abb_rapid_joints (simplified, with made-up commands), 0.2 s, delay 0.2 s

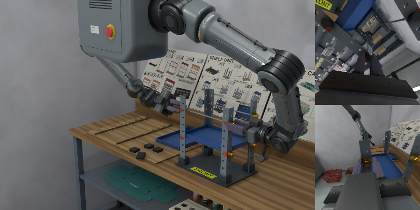R joints 22 67 -72 90 -21 68 14, 311 -234 245, -2 100 0, 99 2 11, 31. L joints 37 54 -97 102 7 41 -20, 305 45 247, 2 -100 0, 56 1 83, 19. Torso joints 679. Base. Camera -824 -1171 754, 61 74 -28, 77 -64 -1
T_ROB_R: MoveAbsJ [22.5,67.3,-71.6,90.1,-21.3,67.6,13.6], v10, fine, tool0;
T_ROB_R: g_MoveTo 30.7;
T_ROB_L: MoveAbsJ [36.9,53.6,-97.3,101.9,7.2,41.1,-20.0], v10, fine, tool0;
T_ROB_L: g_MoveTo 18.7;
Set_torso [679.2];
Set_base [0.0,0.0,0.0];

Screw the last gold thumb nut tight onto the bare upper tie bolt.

T_ROB_R: MoveAbsJ [29.8,68.3,-83.2,90.6,-9.7,68.3,-32.4], v300, fine, tool0;
T_ROB_L: MoveAbsJ [30.7,53.8,-88.2,101.9,0.1,41.3,29.7], v200, fine, tool0;
T_ROB_L: g_MoveTo 0.0;
Set_base [-0.1,0.3,0.0];
